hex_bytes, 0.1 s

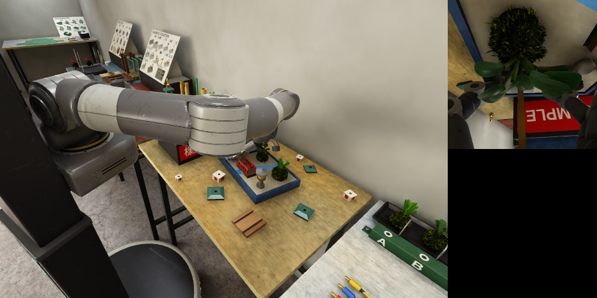R 114 533 802, -27 87 42, -89 -7 -44, 57, tips 0 -41 166, 30 116 164, 0 39 167, -30 119 162. Base. Camera 581, 0 56 83, 100 0 0

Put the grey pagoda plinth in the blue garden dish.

7E28097C68008008009F48008008008007EA81780080080080080C7F8800800800
